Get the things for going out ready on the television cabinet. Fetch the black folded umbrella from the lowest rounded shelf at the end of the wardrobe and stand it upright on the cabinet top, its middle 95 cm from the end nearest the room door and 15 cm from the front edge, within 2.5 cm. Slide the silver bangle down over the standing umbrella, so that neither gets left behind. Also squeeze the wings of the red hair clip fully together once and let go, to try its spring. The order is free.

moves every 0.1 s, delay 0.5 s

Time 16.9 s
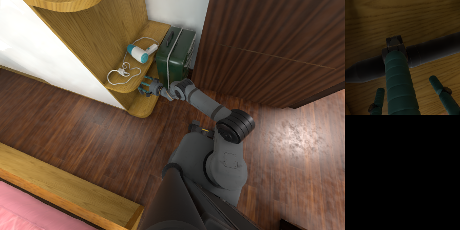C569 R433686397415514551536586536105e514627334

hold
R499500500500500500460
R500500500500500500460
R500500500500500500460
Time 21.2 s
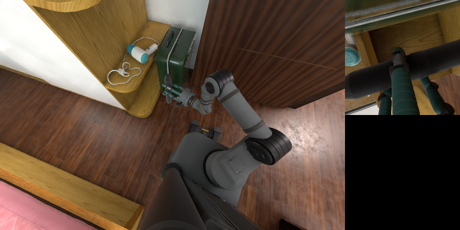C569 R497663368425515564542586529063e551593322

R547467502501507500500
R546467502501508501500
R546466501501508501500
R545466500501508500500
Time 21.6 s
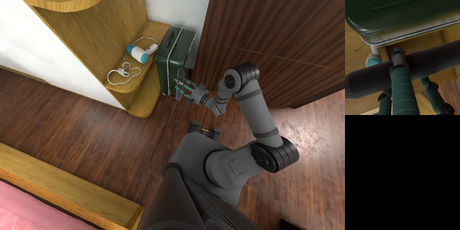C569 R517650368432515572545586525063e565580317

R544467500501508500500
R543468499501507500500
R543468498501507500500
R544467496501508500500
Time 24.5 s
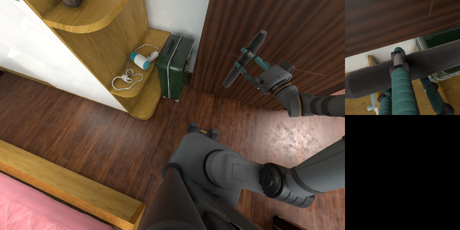C569 R585598361466515593551586505063e599540260

R500481500e500481501
R500483500e500483500
R500484500e500485500
R500484500e501484500
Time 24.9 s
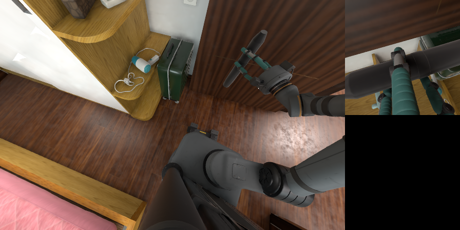C569 R585598361466515593551586505063e599540260

R500481500e500482501
R500479499e500481499
R500481500e500482499
R500478500e500480500
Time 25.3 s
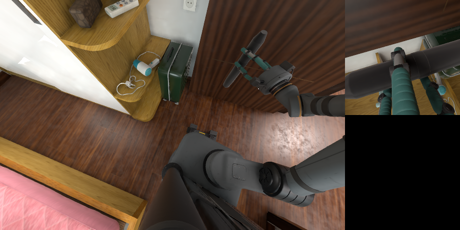C569 R585598361466514593551586506063e599540260

R500478500e500478501
R500479500e500479500
R500480500e500481500
R500481500e500482500
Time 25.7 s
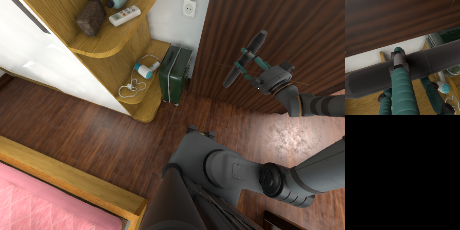C569 R585599361466515593551586505063e599540260

R500483500e501482500
R500480500e500480500
R500477499e500478500
R500481499e501479501
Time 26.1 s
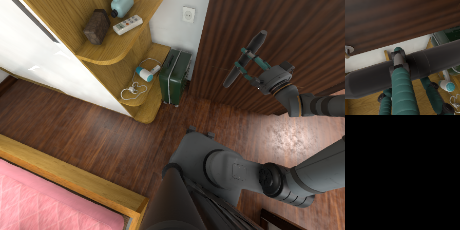C569 R585598361466515593551586505063e599540260

R500486500e502483506
R500490500e502488506
R500495500e500494500
hold
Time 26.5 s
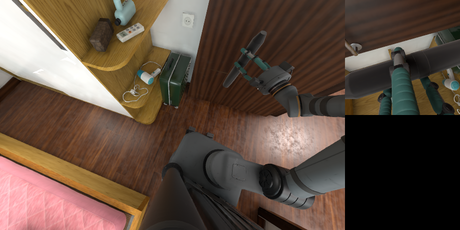C569 R585599361466515593551586505063e599540260

hold
hold
hold
B499500499
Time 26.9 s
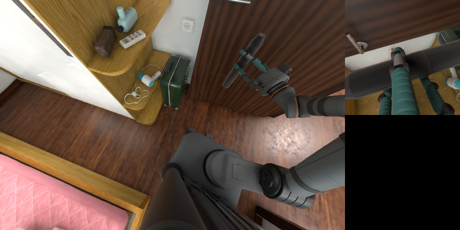C569 R585601361466515593551586505063e600541262

B495499493
B489498482
B481497470
B474495459
B467493450
B462490441
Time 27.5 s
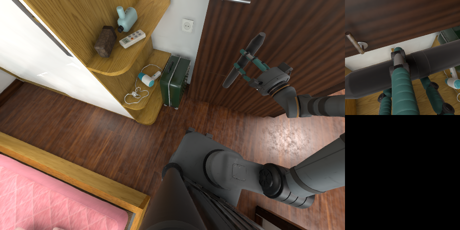C569 R585600361466515593551586505063e600541260

B458487435
B454484429
B451480425
B451477423
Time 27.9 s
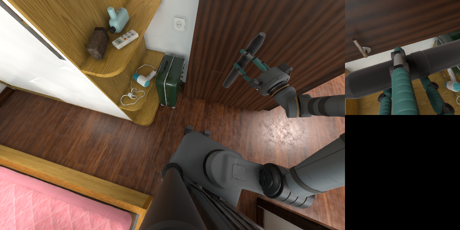C569 R585600361466515593551586505063e600541258

B452474421
B455471423
B458470425
B463470430
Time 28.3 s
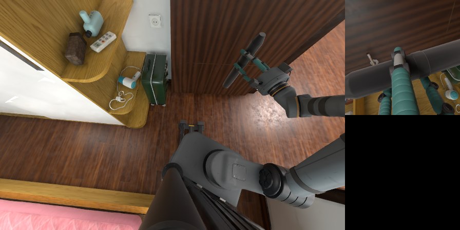C569 R585600361466515593551586506063e601541257

B468471435
B473473443
B479476451
B484481462
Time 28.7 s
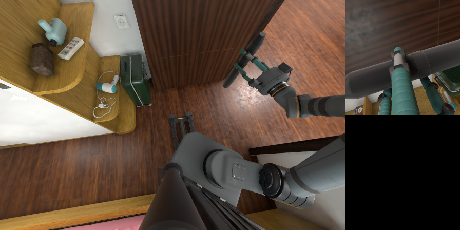C569 R585600361466515593551586505063e601541257

B489486473
B494491484
B497496493
B497496492
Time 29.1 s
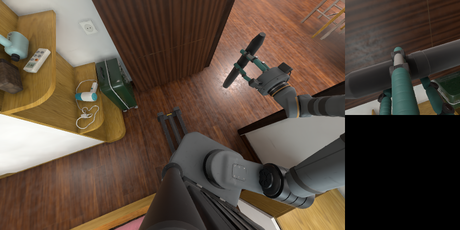C569 R585600361466514593551586506063e601541259

B494491482
B488483470
B484475458
B481468449
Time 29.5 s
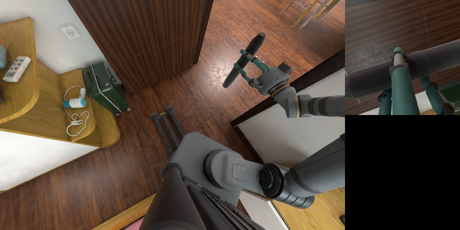C569 R585600361466514593551586506063e599541261

B479463441
B478458433
B478453427
B480449425
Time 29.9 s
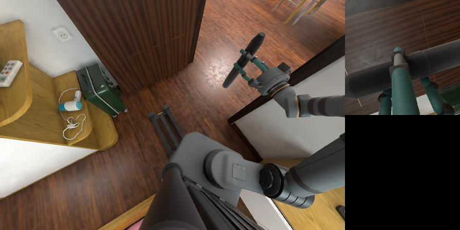C569 R585600361466515593551586505063e601541258

B483446422
B486446423
B489447424
B492449427
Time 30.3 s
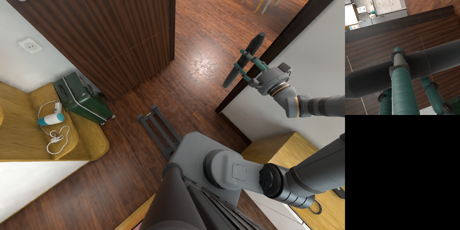C569 R585600361466515593551586505063e602541257

B496453433
B499458440
B501464447
B502471457
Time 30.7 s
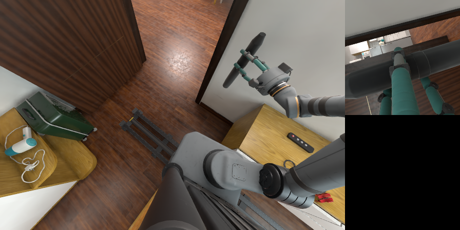C569 R585600361466515593551586505063e603541258

B502478467
B502486479
B501493490
B501496494
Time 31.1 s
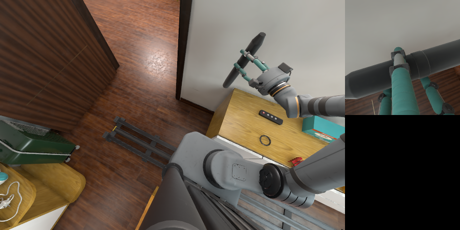C569 R585600361466515593551586506063e601541260

B502492487
B503484475
B504475463
B507467453
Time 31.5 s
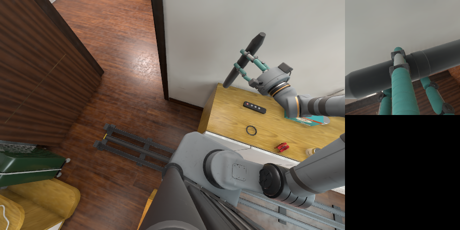C569 R585600361466515593551586506063e599541261

B510461444
B512457436
B516454430
B520451425
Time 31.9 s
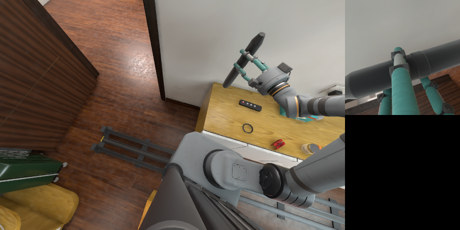C569 R585600361466515593551586505063e602541260

B523450422
B526451422
B528453423
B530457426
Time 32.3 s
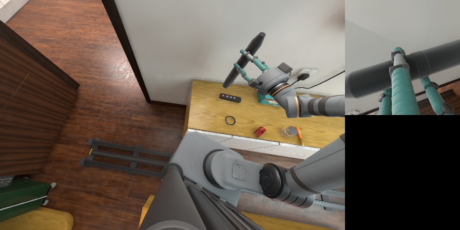C569 R585600361466514593551586505063e603541260

B531462429
B529467435
B527472442
B524478450
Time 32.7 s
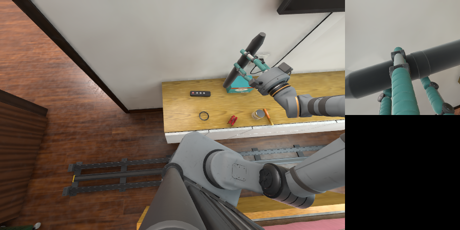C569 R585600361466515593551586505063e604541260

B520483460
B515489471
B509494483
B503497493
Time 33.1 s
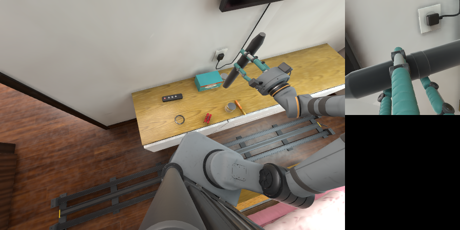C569 R585600361466515593551586505063e602541261

hold
hold
hold
hold
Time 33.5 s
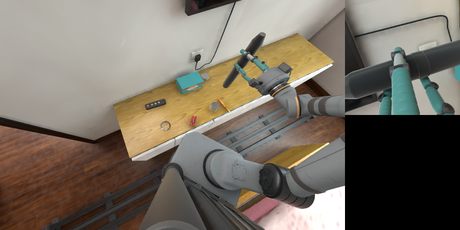C569 R585600361466515593551586506063e600541261

R501499500
R508501502
R517502505
R532503510
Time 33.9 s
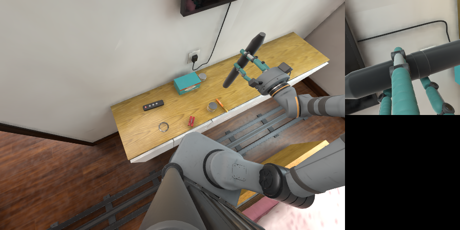C569 R585600361466515593551586505063e600541261

R544505514
R550507515
R550507515501502500500
R547507516501504500500
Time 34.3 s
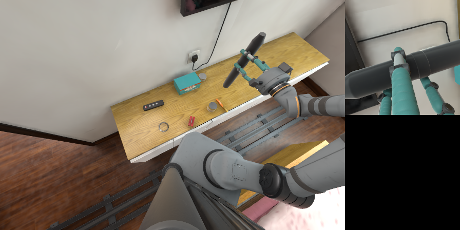C569 R588601362466515593551586505063e602542263

R541508517500506499500
R530510518500511499500
R518512518500516500500
R509513518500518500500
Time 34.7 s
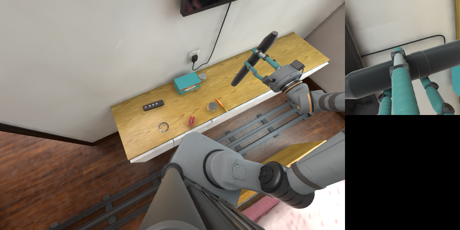C569 R606603368465515592551586506063e614548269

R506514517500519500500
R506516517500519501500
R505516517499519501500
R505516516499518500500
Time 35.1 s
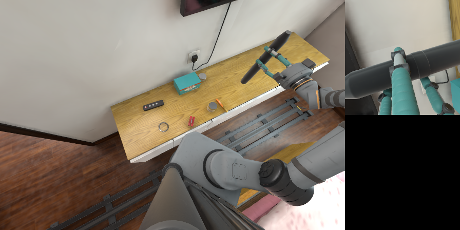C569 R622607375476514596552585501063e617552274

R505516514500517500500
R503518510500513500500e483514517
R501519506499509500500e488516514
R500517501e495512513
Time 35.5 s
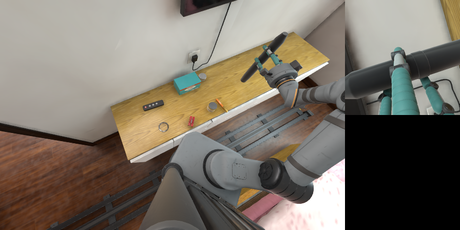C569 R626614383503513599550586487063e609554283

R499517500e500512511
R500515500
R500509499
R499504499
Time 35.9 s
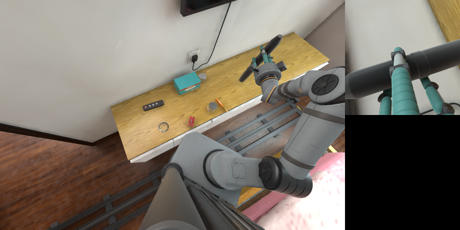C569 R628622389525514596546586476063e602560291

R499503499
R500502500
hold
hold
